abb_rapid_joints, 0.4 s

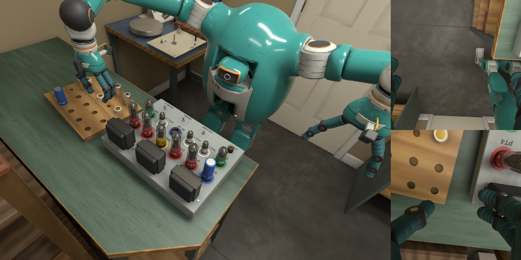R joints 108 66 -84 84 107 -89 -61, 534 -252 183, 0 1 -100, -20 98 1, 50, tips 0 -34 146, 12 34 147, -12 33 146. L joints 100 107 -64 114 -64 104 -56, 343 401 272, 0 0 -100, 0 -100 0, 126, tips 0 75 145, 12 -74 147, -12 -74 147. Torso joints 467. Base. Camera 824 298 650, -59 -35 -73, -61 79 11
T_ROB_R: MoveAbsJ [107.9,66.1,-84.2,84.2,106.5,-89.5,-61.2], vmax, fine, tool0;
T_ROB_R: g_MoveTo 50.4;
T_ROB_R: Set_thumb [0.0,-34.1,145.8];
T_ROB_R: Set_index [11.5,33.7,146.9];
T_ROB_R: Set_middle [-11.5,33.2,146.5];
T_ROB_L: MoveAbsJ [100.4,107.3,-64.2,113.7,-64.5,103.5,-56.0], vmax, fine, tool0;
T_ROB_L: g_MoveTo 126.1;
T_ROB_L: Set_thumb [0.0,75.1,145.4];
T_ROB_L: Set_index [11.5,-74.0,146.6];
T_ROB_L: Set_middle [-11.5,-74.0,146.6];
Set_torso [466.9];
Set_base [0.0,0.0,0.0];

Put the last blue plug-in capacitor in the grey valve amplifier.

T_ROB_R: MoveAbsJ [105.1,72.8,-85.8,76.4,105.9,-89.6,-71.2], vmax, fine, tool0;
T_ROB_R: g_MoveTo 49.9;
T_ROB_R: Set_thumb [0.0,-34.0,145.9];
T_ROB_R: Set_index [11.5,33.4,146.4];
T_ROB_R: Set_middle [-11.5,33.0,146.4];
T_ROB_L: MoveAbsJ [100.6,107.4,-64.0,113.7,-64.4,103.7,-55.9], vmax, fine, tool0;
Set_base [0.1,0.0,0.0];
